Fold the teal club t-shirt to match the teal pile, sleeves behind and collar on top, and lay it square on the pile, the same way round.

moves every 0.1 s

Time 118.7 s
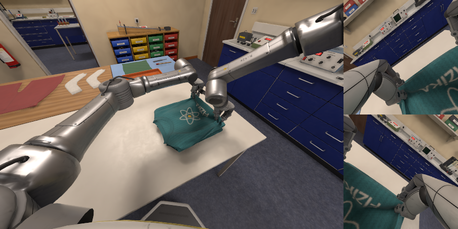C546 R568615358500600500589500545002t516535635i525552635m506555636r488553632e595503314 L544616406500600500411500455004t516466635i525448635m507445637r489448632e452565341 E506546

Rt507549474 Lt507451474
Rt507549474 Lt507451474
Rt507549474 Lt507451474
Rt507549474 Lt507451474
Rt507549474 Lt507451474
Rt507549474 Lt507451474
Rt507549474 Lt507451474
Rt507549474 Lt507451474
Rt507549474 Lt507451474
Rt507549474 Lt507451474
Rt507549474 Lt507451474
Rt507549474 Lt507451474
Rt507549474 Lt507451474
Rt507549474 Lt507451474
Rt507549474 Lt507451474
Rt507549474 Lt507451474
Rt507549474 Lt507451474
Rt507549474 Lt507451474
Rt507549474 Lt507451474
Rt507549474 Lt507451474
Rt507549474 Lt507451474
Rt507549474 Lt507451474
Rt507549474 Lt507451474
Rt507549474 Lt507451474
Rt507549474 Lt507451474
Rt507549474 Lt507451474
Rt507549474 Lt507451474
Rt507549474 Lt507451474
Rt507549474 Lt507451474
Rt507549474 Lt507451474
Rt507549474 Lt507451474
Rt507549474 Lt507451474
Rt507549474 Lt507451474
R500499499t507549474 L500499499t507451474
R501499499t507549474 L502499499t507451474
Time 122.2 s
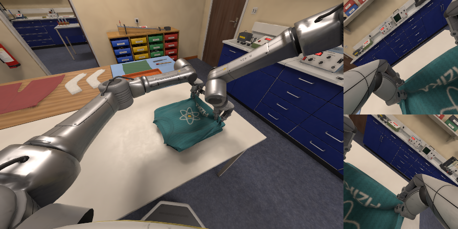C546 R568615359500600500589500545002t516535635i525552635m506555636r488553632e595503314 L544616406500600500411500455004t516466635i525448635m507445637r489448632e451565341 E506546

R503500500t507549474 L503499500t507451474
R505501501t507549474 L505500501t507451474
R507502502t507549474 L507502501t507451474
R508503502t507549474 L508503501t507451474
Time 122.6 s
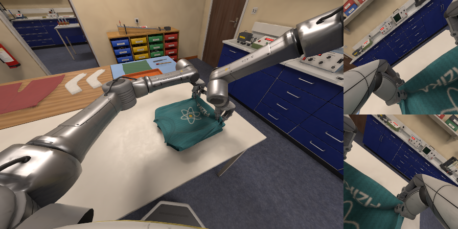C546 R570616359500600500589500545002t516535635i525552635m506555636r488553632e596504314 L546617407500600500411500455004t516466635i525448635m507445637r489448632e455565341 E506546

R508504502t507549474 L508504502500500500500t507451474
R508505502t507549474 L508505502t507451474
R508506502t507549474e509513502 L508506502t507451474
R508507502t507549474e512516502 L508506502t507451474
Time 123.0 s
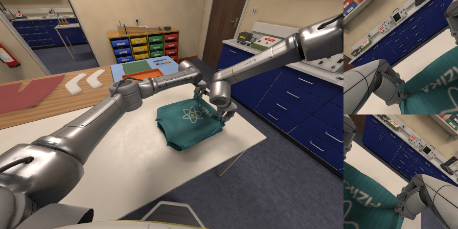C546 R574619361500600500589500545002t516535635i525552635m506555636r488553632e599506314 L550619408500600500411500455004t516466635i525448635m507445637r489448632e461566340 E506546

R507507502t507549474e510514502 L507507501t507451474
R505507501t507549474 L504507500t507451474
R502506500t507549474 L500506499t507451474
R499505499t507549474 L499504498500500499500t507451474
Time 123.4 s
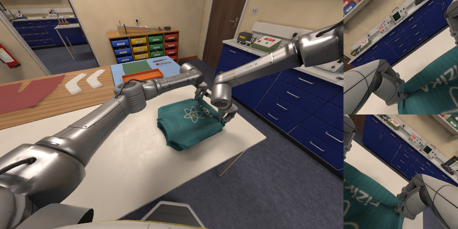C546 R576622362500600500589500545002t516535635i525552635m506555636r488553632e602510315 L552622409500600500411500455004t516466635i525448635m507445637r489448632e464567339 E506546

R499503499t507549474 L499503498t507451474
Rt507549474 Lt507451474
Rt507549474 Lt507451474
Rt507549474 Lt507451474
Rt507549474 Lt507451474
Rt507549474 Lt507451474
Rt507549474 Lt507451474
Rt507549474 Lt507451474
Rt507549474 Lt507451474
Rt507549474 Lt507451474
Rt507549474 Lt507451474
Rt507549474 Lt507451474
Rt507549474 Lt507451474
Rt507549474 Lt507451474
Rt507549474 Lt507451474
Rt507548475 Lt507451475
R499500498t505542480i494481490m499489493r500503500 L499499498t506457480i494520490m498512493r500497500
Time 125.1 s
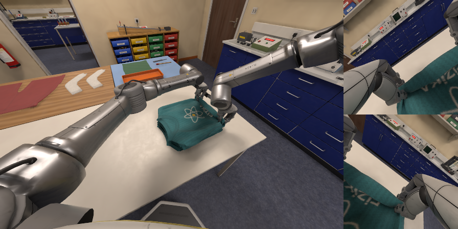C546 R576623362500600500589500545002t516535635i525552635m506555636r488553632e602511315 L552623409500600500411500455004t516466635i525447635m507445637r489448632e465567339 E506546

R499498498t501518493i499503499m500507498r500513501 L499498498t501481493i499498499m499493498r500487501
R499497499t498489499i502525501m501521500r500524501 L499497498t498510499i502473502m500473501r500476501
R499496499t496478500i502530500m502524500r500526500 L499496499t497520500i501470500m500472499r500474500
R499496499t496474500i499527498m501521499r500517499 L499495499t496526500i499475498m500478498r500484499
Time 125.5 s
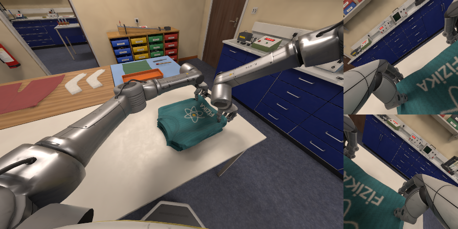C546 R576622361500600500589500545039t514523634i527578636m507577636r488579633e602510314 L552622409500600500411500455041t514477634i527421636m506419636r488422633e464567339 E506546

Rt498486500i498514499m500513499r500511498 Lt498514500i498487498m500491498r500489499
R499498499t500497500i498504500m500506500 Lt499503500i499496500m500498500r500494499
R500499500
R501499500 L500499499i500501500m500501500
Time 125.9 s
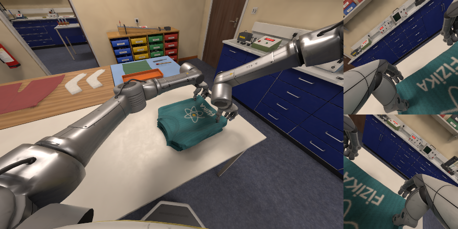C546 R576622362500600500589500545055t513515634i525586635m507586635r488586631e602510314 L552622409500600500411500455055t513485634i525414636m506414636r488414631e464567339 E506546

Rt500501500i500499500
R501499499 L501499499
R501499500
L500498499
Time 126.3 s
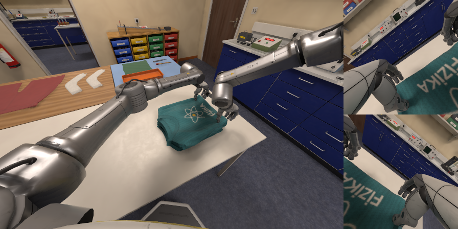C546 R577622362500600500589500545054t513516634i525586635m507586635r488586631e602510314 L553622409500600499411500455054t513484634i525414635m506415635r488414631e466567339 E506546

R500499500 L500498499
L500499499
R501499499 L500499499
R501499499 L500499499
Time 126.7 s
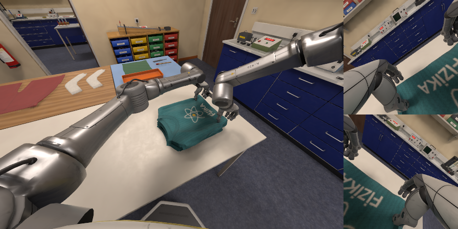C546 R577622362500600500589500545054t513516634i525586635m507586635r488586631e603510314 L553622410500600500411500455054t513484634i525414635m506415635r488414631e467566338 E506546

R501499500 L500499499
L500499499
R500499500 L500498499
hold
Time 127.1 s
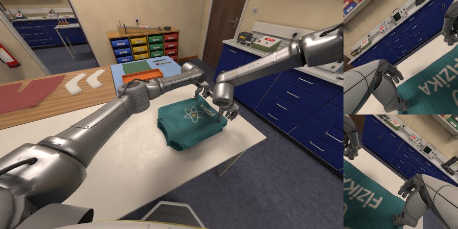C546 R578622362500600500589500545054t513516634i525586635m507586635r488586631e603510314 L554622410500600500411500455054t513484634i525414635m506415635r488414631e468566338 E506546

R500499499
L499499498
hold
Rr500501500 Lm500499500
R499497499500500499500t499496500i500504500m500504500r500504500 L499497498501500500500t499503500i500496500m500496500r500496500
R499494499t499493500i500507500m500507500r500507500 L499494498t499507500i500493500m500492500r500493500
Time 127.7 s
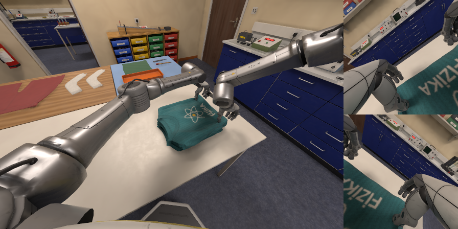C546 R578622362500600500589500545055t513515634i525586635m507587635r488587631e603510314 L554622410500600500411500455056t513485634i525414635m506413635r488413631e468566338 E506546

R499490499t498490500i500510500m500510500r500510500 L498490498t498510499i500490500m500490500r500490500
R499487499t498489500i500511500m500510500r500511500 L498487497t498511499i500489500m500489500r500489500
R499484499t498489500i500511500m500511500r500511500 L499484497t498511500i500489500m500489500r500489500
R499482499t498489500i500511500m500511500r500511500 L498482498t498511500i500489500m500489500r500489500
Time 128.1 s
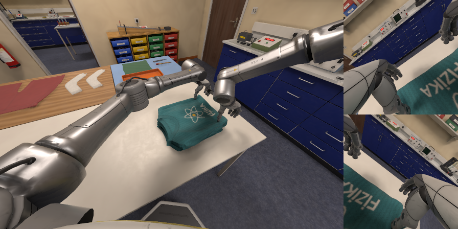C546 R578617362501600500589500545082t511502634i525600635m507600635r488601631e604507312 L554617410500600500411500455082t511498634i525400635m506400635r488399631e467564339 E506546

R499479499t498489500i500510500m500511500r500509500 L498479499t498510500i500490500m500490500r500490500e503485502
R499477499t499491499i500508499m500509500r500508500 L498477499t499509499i500491499m500491500r500491500e503484502
R496475497r500506500 L495474497
R491475493 L489474496i500498500
